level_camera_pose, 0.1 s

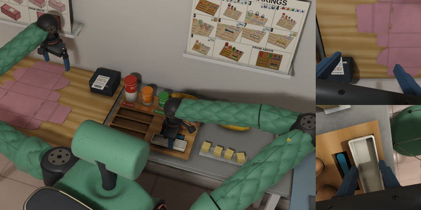R 70 1298 1002, 0 100 0, -31 0 -95, 45. L -446 1115 1297, 0 100 0, -85 0 52, 110. Camera 1359, 0 73 68, 100 -1 0
R518824500500600500469500405045 L389779574500600500415500552110

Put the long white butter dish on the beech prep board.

R517825501500600500469500405035 L388779574
